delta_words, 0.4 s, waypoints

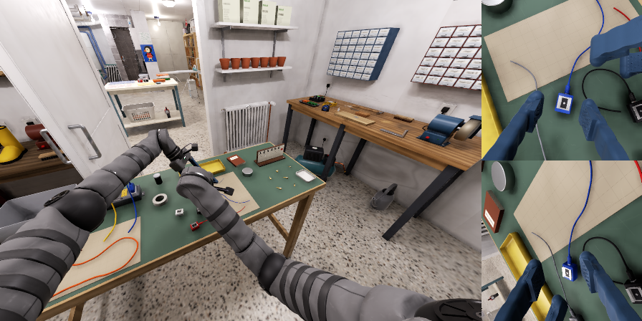R -119 502 499, 6 75 66, -3 66 -75, 44. L -184 507 563, 50 86 6, -11 13 -99, 44. Camera 594, 0 58 82, 100 0 0

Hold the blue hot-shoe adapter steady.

R left 1 down 4 away 3 tipaway 0 close 22 L right 1 down 7 away 1 tipaway 0
